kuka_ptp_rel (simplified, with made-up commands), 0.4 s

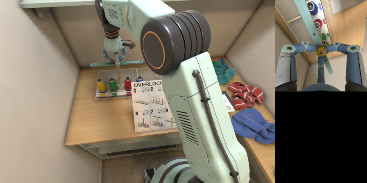R joints -24 38 62 -2 76 -105, 561 247 265, -1 0 -100, -63 78 1, 31, tips 0 -24 132, 20 12 133, -21 12 132. Torso joints 315. Base. Camera 41 201 707, 58 -7 -81, -12 -99 0

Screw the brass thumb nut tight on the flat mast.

PTP_REL {A1 -0.02, A2 -0.08, A3 0.16, A4 0.02, A5 -0.21, A6 -46.62}
GRIP(31.1)
